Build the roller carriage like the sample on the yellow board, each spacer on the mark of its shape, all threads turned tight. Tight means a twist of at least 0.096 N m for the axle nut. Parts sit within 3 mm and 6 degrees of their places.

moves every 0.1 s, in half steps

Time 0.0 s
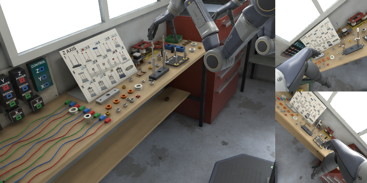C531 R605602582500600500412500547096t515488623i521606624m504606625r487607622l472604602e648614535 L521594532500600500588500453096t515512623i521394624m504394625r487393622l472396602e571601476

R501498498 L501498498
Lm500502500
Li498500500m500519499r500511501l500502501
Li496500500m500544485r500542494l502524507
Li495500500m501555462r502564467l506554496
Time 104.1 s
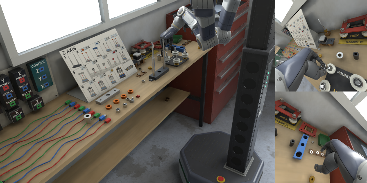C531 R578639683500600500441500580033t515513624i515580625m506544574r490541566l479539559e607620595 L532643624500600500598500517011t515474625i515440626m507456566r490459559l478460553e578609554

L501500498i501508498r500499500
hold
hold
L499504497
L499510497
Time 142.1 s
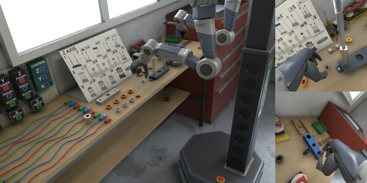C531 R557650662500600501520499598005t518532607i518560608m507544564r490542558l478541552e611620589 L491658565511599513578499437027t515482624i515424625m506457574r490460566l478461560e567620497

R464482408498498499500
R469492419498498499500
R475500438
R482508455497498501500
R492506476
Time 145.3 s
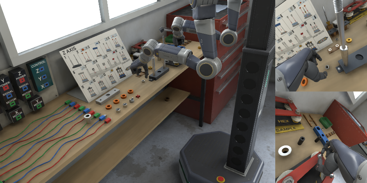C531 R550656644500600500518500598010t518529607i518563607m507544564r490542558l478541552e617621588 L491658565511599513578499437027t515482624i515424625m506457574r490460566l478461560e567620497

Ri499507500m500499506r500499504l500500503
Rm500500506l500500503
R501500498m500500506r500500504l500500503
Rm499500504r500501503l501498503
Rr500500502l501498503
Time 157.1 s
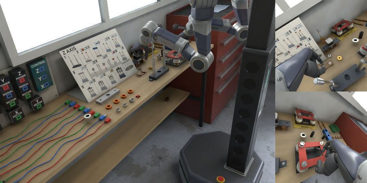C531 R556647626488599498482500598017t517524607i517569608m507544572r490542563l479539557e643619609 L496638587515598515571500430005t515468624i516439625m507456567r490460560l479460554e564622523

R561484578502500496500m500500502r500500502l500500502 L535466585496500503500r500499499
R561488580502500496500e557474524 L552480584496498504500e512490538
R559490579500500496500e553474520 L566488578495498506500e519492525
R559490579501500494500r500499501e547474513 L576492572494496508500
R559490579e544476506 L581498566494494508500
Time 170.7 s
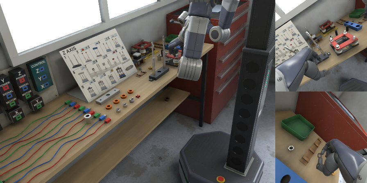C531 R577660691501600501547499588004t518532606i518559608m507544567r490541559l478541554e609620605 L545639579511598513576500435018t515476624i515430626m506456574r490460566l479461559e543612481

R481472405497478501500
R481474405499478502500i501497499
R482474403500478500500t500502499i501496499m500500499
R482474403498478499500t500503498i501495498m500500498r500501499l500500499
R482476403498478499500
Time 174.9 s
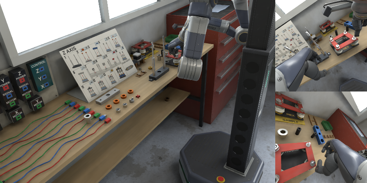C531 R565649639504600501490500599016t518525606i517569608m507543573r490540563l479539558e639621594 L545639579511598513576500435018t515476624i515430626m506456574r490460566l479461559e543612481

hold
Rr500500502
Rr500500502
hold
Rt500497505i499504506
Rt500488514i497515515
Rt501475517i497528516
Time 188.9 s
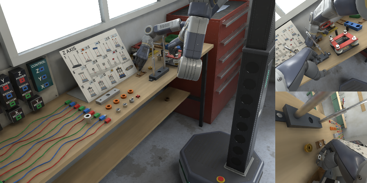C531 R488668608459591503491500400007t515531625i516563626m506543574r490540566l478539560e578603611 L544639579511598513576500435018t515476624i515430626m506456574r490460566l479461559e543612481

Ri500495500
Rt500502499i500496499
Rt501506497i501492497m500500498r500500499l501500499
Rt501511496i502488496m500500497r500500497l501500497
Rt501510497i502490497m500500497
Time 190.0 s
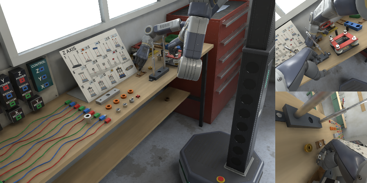C531 R488668608459591503491500400005t515532624i516561626m506544567r490540560l478540554e578603611 L544639579512598513576500435018t515476624i515430626m506456574r490460566l479461559e543612481

R515482505500508500500t501507498i501493498m500501498r500501498l500501498
R528466512500518500500t500505499i501496499
R547454517500526500500l501500500
R565448522500532500500t500506498i501494498m500500501r500501500
R577450525500536500500t500507498i501493498m500499500
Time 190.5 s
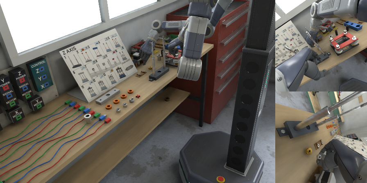C531 R498659612461591511473500404005t515533624i516561625m506545565r490541558l479541553e593614607 L544639579512598513576500435018t515476624i515430626m506456574r490460566l479461559e543612481

R582452528500538500500t500508498i501491498m500500499r500501499l500500499
R586454530500540500500t500509498i501490497m500500498r500501498l500501498
R588458531500540500500t500510497i501489496m500501498
R590462530500538500500t501511497
R591468528500538500500m500500499r499501499
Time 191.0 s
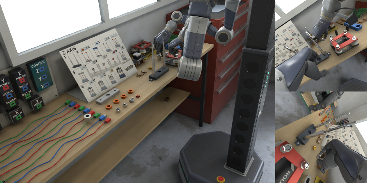C531 R522647621467591524439499421005t515533624i516560625m507545564r490543557l478542551e617622600 L544639579512598513576500435018t515476624i515430626m506456574r490460566l479461559e543612481

R594476527500540500500
R596482528500540500500
R597488526500538500500
R596494524501536498500
R588500522501534498500
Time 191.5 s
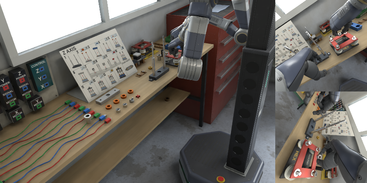C531 R549642629478591535414499448004t515533624i516560625m507545563r490543556l478542551e641620589 L545639579512598513576500435018t515476624i515430626m506456574r490460566l479461559e543612481

R576506518500530500500
R559508512500522500500
R545508509500516500500t500507498i501493498
R524506505501510498500t500506498i501494498e524488492
Rt500504499i501496499m500500501r500499501l500500501
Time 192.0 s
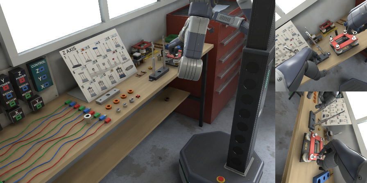C531 R564644632486591538406500466005t515533624i516561625m507545563r490543556l478542551e655614581 L545639579511598513576500435018t515476624i515430626m506456574r490460566l479461559e543612481

R500500500m500500502r500499502l500499501
Rm500499503l501499502
Rr500499502
hold
hold
R501500498
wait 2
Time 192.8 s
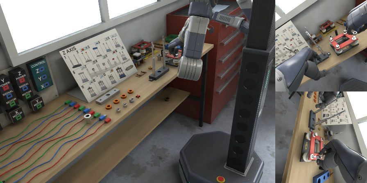C531 R564644632486591538406500466005t515532624i516561625m507544566r490541559l479541553e655614581 L545639579511598513576500435018t515476624i515430626m506456574r490460566l479461559e543612481

R499506497
R497514496
R499514497
R500512500
R500514500
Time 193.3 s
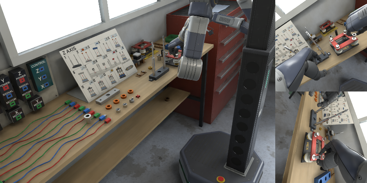C531 R563648632486591538406500466005t515532624i516561625m507544566r490541559l479541553e655614581 L545639579511598513576500435018t515476624i515430626m506456574r490460566l479461559e543612481

R503516499
R503514499
R501508498
hold
hold
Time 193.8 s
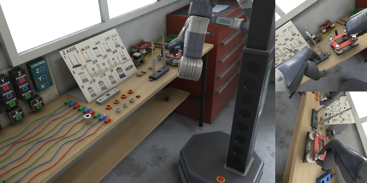C531 R563651632486591538406500466005t515532624i516560625m507544566r490541559l479541553e656614581 L545639579511598513576500435018t515476624i515430626m506456574r490460566l479461559e543612481

R500502500t501504499i500497499
R500500500t500501500i500499500
R501488498t500499500i500501500
R501474498t500498500i500502500
R500460500t500497500i500504500
R502454501t500494500i500506500m500500502r500500502l500500502
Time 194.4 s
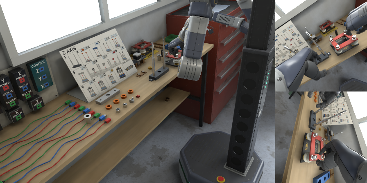C531 R563644632486591538406500466009t515529625i516564625m507544566r490541559l479541553e655614582 L545639579511598513576500435018t515476624i515430626m506456574r490460566l479461559e543612481

R502456501i499505500m500501503l500499504
R503464499t500497500m500501504
R501480498i499502500m500501504r500500502l501498503
Rm500500502r500500502l501499502
Rm500500502r500500502l500500502
Rr500500502
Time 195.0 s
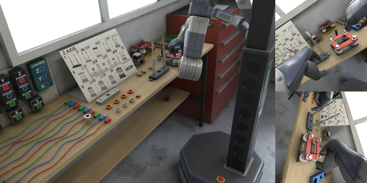C531 R563638632486591538406500466016t515525625i515569625m507544571r490541563l479539559e652616583 L545639579511598513576500435018t515476624i515430626m506456574r490460566l479461559e543612481

Rm499500502r500500502l500500501 B500499500
B499493500
Rr500499501 B498481500
R505500503499500502500m500499501r500499501 B496467500
B495456500
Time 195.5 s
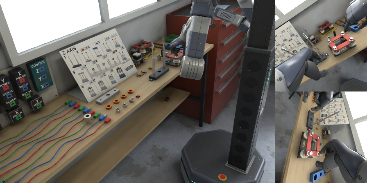C531 R568638637486591539406500466016t515525625i515569625m506544573r490541565l478539560e658616588 L549639584512598514576500435018t515476624i515430626m506456574r490460566l479461559e548612487

B494447500
Rm500500501 B493442501
B493441501
B493444500
B494449500
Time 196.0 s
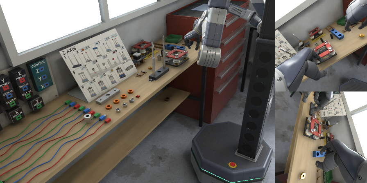C531 R591638660486591538406499466016t515525625i515569625m506543574r490540566l478539560e680616611 L573639608511598513576500435018t515476624i515430626m506456574r490460566l479461559e571612509

B495457501
B496468501
B497480500
hold
hold
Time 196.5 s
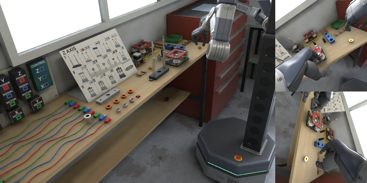C531 R602638672485591538406499466016t515525625i515569625m506543574r490540566l478539560e691616622 L584639619511599513576500436018t515476624i515430626m506456574r490460566l479461559e582612520

hold
hold
hold
hold
hold
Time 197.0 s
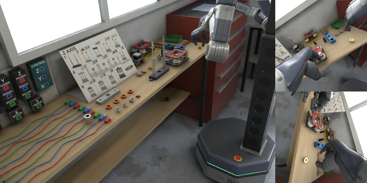C531 R601638671486591538406499466016t515525625i515569625m506543574r490540566l478539560e691616622 L583639618511598513576500436018t515476624i515430626m506456574r490460566l479461559e581612520

hold
hold
R491488491490504497500
R484478483481510493500
R476480477471514490500
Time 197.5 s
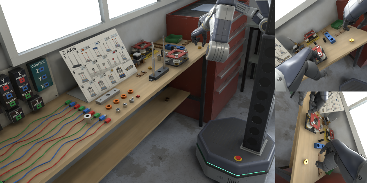C531 R600636669489594532405500469016t515525625i515569625m506543574r490540566l478539560e686618624 L583639618511598513576500436018t515476624i515430626m506456574r490460566l479461559e581612520

R468486470462516490500
R463494466458520490500
R464502464455520491500
R464506464454520493500
R465508467455520495500
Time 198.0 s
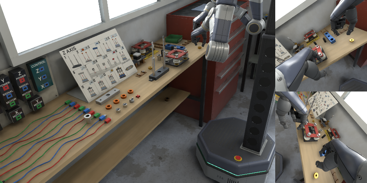C531 R590635658501600493401500487016t515525625i515569625m506543574r490540566l478539560e671622632 L583639618511598513576500436018t515476624i515430626m506456574r490460566l479461559e581612520

R468510466456520498500
R470512467456520498500
R471510469460518500500
R475510474466516501500
R482508478472514502500
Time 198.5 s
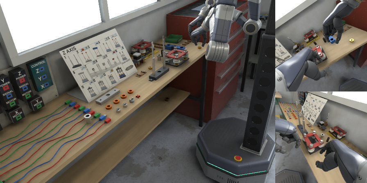C531 R581638648498590455400500505016t515525625i515569625m506543574r490540566l478539560e668622633 L583639618511598513576500436018t515476624i515430626m506456574r490460566l479461559e581612520

R488506483480510504500
R496502491490504502500
R499500497
hold
hold
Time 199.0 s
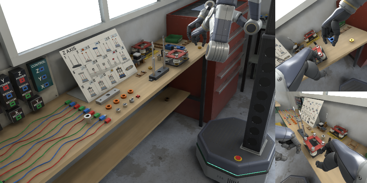C531 R579639646495585447400500509016t515525625i515569625m506543574r490540566l478539560e669622633 L583639618511598513576500436018t515476624i515430626m506456574r490460566l479461559e581612520

R492502489500510500500t500499500i500501500 L492490498498510504500
R480506478500522500500 L479482496495520506500
R467514468500532500500 L469486495492528507500
R459522461500540500500 L462492494491536509500
R457524460502540501500 L456502494491540513500e480486486
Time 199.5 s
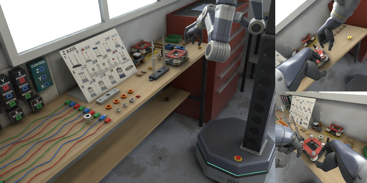C531 R572642640484585449405501532017t515524625i515570625m506543574r490540566l478539560e675621632 L576636617508600505561499421018t515476624i515430626m506456574r490460566l479461559e581611519

R461522462501536503500 L454510493493542514500e471480483
R471518469499528502500 L454514493493542514500e476482481
R480512478499520502500 L454516493494542517500e488486485
R490506488 L454518493495544518500e480480481
R500500496500504500500 L455520491496544516500e478478482
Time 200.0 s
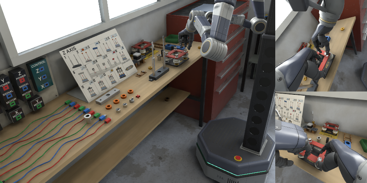C531 R563647633472585455415500553017t515524625i515570625m506543574r490540566l478539560e677621633 L562640615494600498525500403018t515476624i515430626m506456574r490460566l479461559e575606514

L455520491498542517500e479480483
L455520491500540518500e471472481
L460518491501538516500e472474484
L466514492501532512500e483484489
L474510494502526510500e486486493
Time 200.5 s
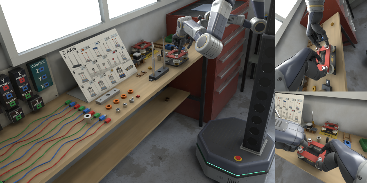C531 R563647633472585455415500553017t515524625i515570625m506543574r490540566l478539560e677621633 L550646613480598502488500401018t515476624i515430626m506456574r490460566l479461559e569600510

L481506497503518508500
L492504498500510504500
hold
hold
hold
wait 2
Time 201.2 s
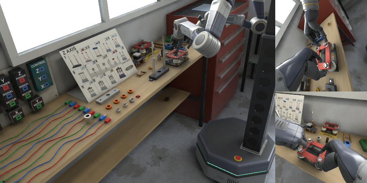C531 R563647633472585455415500553017t515524625i515570625m506543574r490540566l478539560e677621633 L547647612477597505479500402018t515476624i515430626m506456574r490460566l479461559e566598509

R504500502 L505498503
hold
hold
hold
R504508500t501503500i500498500 L503506499500504500500t500497499i500503499e504502502
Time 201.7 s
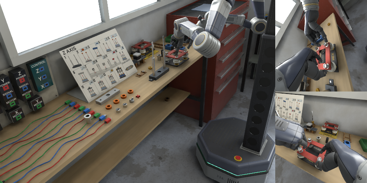C531 R564647633472585455415500553017t515524625i515570625m506543574r490540566l478539560e677621633 L547647613477597505479500402018t515476624i515430626m506456574r490460566l479461559e566598510

R504516500500498500500t501508498i501494499m500500498r500500499l501500499 L502514501500508500500t500493499i501508499m500500498r500500498l500500499e507506504
R504518500t500503500i500499500m500500499r500500501l501500500 L502518501t500498500i500502500m500501500r499500500l501500500e513512505
R504516502t500506499i500495499m500500499r500500499l500500499 L502516501t500496499i500504499m500500499r500500499l500500499e516516504
R502512501t500499500i499500500m500500501r500500501l500500501 L502512501t499502501i499497501m500500501r500500501l500500501e512510504
R503506499t500497500i500501500 L503508499t500502501
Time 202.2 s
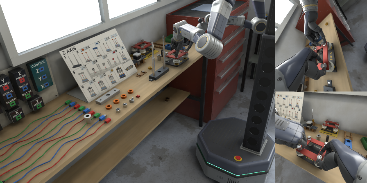C531 R564651633472585455415500553009t515530624i515566625m506543573r490540566l479539559e678621633 L547651613477597506476500403012t515472624i515434625m507456574r490460565l478461559e569601511

R503502499
Ri500501501 Lt500501500
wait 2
Rt500503501i500496500 Lt500495500i501507500
Rt500504501i500494500
Rt500505500i500494499 Lt500495500i501508499
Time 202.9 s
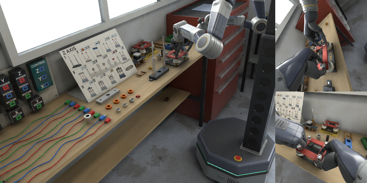C531 R564651633472585455415500553010t515528625i516565626m506543574r490540566l479539560e678620633 L547651613477597506476500403009t515470624i516437626m507456574r490460566l478461560e570601511

Rt500506500i500493500 Lt500496500i501508499
R503500499t500506500i500494500 L500500500t500498500i500502500
Rt500501500i500499500 Lt500496499i500505499
Rt501505498i501495498m500500499r500500499l500500499 Lt501492498i501509497m500500497r500500497l501500498
Rt501509496i502491496m500500497r500500497l501500497 Lt501488496i502512495
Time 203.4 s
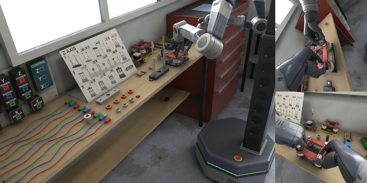C531 R564651633472585455415500553005t515532625i515561626m506543574r490540566l479539560e678620633 L547651613477597506476500403005t515468625i516440626m507456574r490460565l478461559e569601511

Rt501511496i502488496 Lm500500497r500500497l501500497
Rm500500497r500500497l501501497 Lt500488496i502513496m500500497r500500497l501500497
R503498499500502500500t500511497m500500497r500500497l501500497 L503498499502502501500m500500497r500500497
R503498499500510500500m500500497 L503498499502510501500m500500497r500500497l500500498
R504498497500520500500m500500497r500500497l500500498 L501498498500518500500m500500497r500500497l500500498
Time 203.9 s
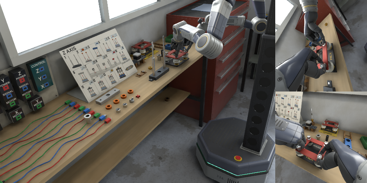C531 R564652633471585456417501555004t515533624i516560625m506544569r490540561l479539555e678620633 L547651613477597507472500404004t515468624i516441626m507456569r490460561l479461555e569600510

R506500496500538500500 L501498498500524500500e480492504
R507500495500554500500t502511497m500500497r500501497l500500498 L501498498500526500500m500500497r500499497l500499498e493504510
R507500495500558500500 L501498498500524500500
R504498497500538500500t502510497m500500497r500501498l500501498 L500498500500516500500m500500497l500499498
R503498499500514500500
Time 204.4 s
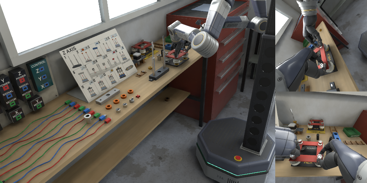C531 R564652633456585471446500584003t515534624i516561626m506544565r490541558l479539553e679620634 L547651613479597512453501412004t516468624i516441626m507456565r490459557l478459552e564599512

Ri502488496m500501498r500501498 Lm500499498r500499499l500499499
hold
Rt502508498i501490497l500501499 L503498499499498502500t500491498i502511497
R500500500500486500500t501503499i500496499r500500501 L503500499499486502500t500496499i501504499
R499500502500470500500t500499500i500501500m500499501l500500501 L502500501500470500500t500501500i500499500m500501501r500501501l500501500
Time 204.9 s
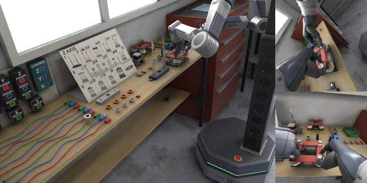C531 R564652633457585470443501582004t515533624i516561626m506545563r490542556l478541551e680620634 L547651613478597510457500410005t516468624i516441626m507455563r490459556l478459551e566599512

R501500503500456500500t500498500i500502500l500499501 L504500502500456500500t500502500i499498500
R500500504500444500500t500497500i500503500 L504500502500446500500t500503500i499497500
R497500505500438500500i500502500 L504498502500442500500t500503500i499497500
R496498504502434501500 L503498504500438500500
R495498502501432503500i500501500m500500501r500499501l501500501 L500498504499436502500t501500500
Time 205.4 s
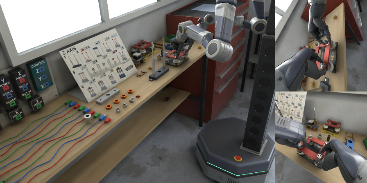C531 R564652633479585452410501543009t515530624i516564626m506544564r490542558l478540552e675621633 L547652613477597499507500400011t515472624i515436626m507456564r491460557l478460551e584610515

R494498499499426502500m500500502r500500502 L500498504497430501500t500499500i500498499m500500502r500500503l500500503e558536545
R494498499500418500500m500498504r500500503l501498503 L501500503498424499500m500503504r500501504l501501503
R496496500499436502500m500498504r500500504 L499498502499440502500m499501507l501501506
R500496500499472502500i499500499m500498504r499500504l500499505 L497496501501472503500m499499505r500500505
R504498497m500500502l500501503 Lm500499503
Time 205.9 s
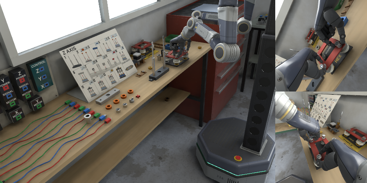C531 R563652634507585447401500487009t515529624i516565626m507542569r490541562l479538556e657622639 L547651613480597487557500418011t515471624i515434625m506457570r491460562l479461557e595617525

Ri499500500m500500502r500500502l500501503 Li500501500m500500502r499499503l500500502
Rt500499500m500500502r500500502 Lm500500502
Rm500500502 Lm500500502r500500502l500500501
Rl500500501 Lm500500502l500500501
R500500500m500501501r500499501 L500500500m500499502r500500501
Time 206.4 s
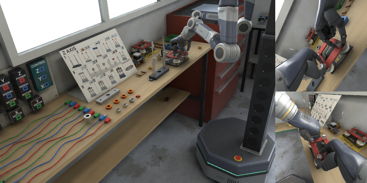C531 R564652633507585447401500487010t515529624i515566626m507541572r490541565l479539559e657622639 L547651613480597487557500418010t515471624i515435625m506457573r490460566l478461559e595617525

Rm500501501
Rr500499501
Rm500501501
Rm500501501
Rt500504501i501494500m499501502 Lt499495500i500505500
R500498500 L501500498
Rt500505500i501494500 L502500496500502500500t499500500i501505500
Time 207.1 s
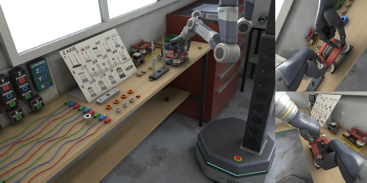C531 R563652633507585447401500488006t515531625i516561626m506543574r490540566l478539560e657622639 L547651613480597487557500418008t515470625i515438626m506456574r490460566l478461559e595616525

R503498499500510500500t500502500i500493500 L501500498500510500500t500501500i501505500
R504500500500526500500t501505498i501495498 L501500498500526500500t500498500i500501500
R508502497500554500500t501510497i501492497m500500498r500500498l501500498 L504500496498554499500t500492498i500504498m500500499r500500499e473482464
R511502496501576498500t502515495i502489495m501500497r500500497 L505500494500574500500t501487497i501508497m500500497r500500497l501500497
R511498496502576501500t502514496l501501497 L503498495502572501500t501487496i502511496
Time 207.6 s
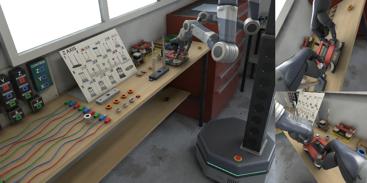C531 R564652633488585449403501526004t514532624i516560626m506544573r490540564l479539558e670622634 L547652613477597494522499402005t515468624i515439625m506456573r490460565l478461559e589613518

R509498496501568503500t502512497i502488496m500500497r500500497 L502498496502564501500i502512496m500500497r500500497e431464468
R506500496499564502500m500500497r500500497l501500498 L501498498500560500500i502513496m500500497r500500497l501500498
R504500496498562499500m500500497l500500498 L501498498500558500500t500490497i502512496m500500497l501499498
R505498494500560500500m500500497r500500497l500500498 L502498496500558500500i502513496m500500497r500500497l500500498
R505498494500554500500 L500498496500550500500i502512496m500500497r500500497l500500498
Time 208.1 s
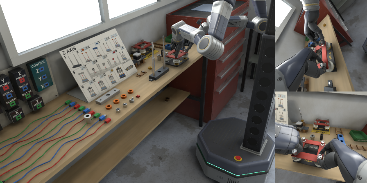C531 R564652633460585466436500577003t514533624i516560626m507544569r490540560l479540555e680620634 L547652613477597508464499407005t516467624i516440625m507456569r490460561l479460555e569602512

R502498496499532502500m500500497r500501497l500501498 L501498498501528498500
Lm500500497r500499497l500499498
Rm500500497r500501498l500501498
Lm500500497l500499498
hold
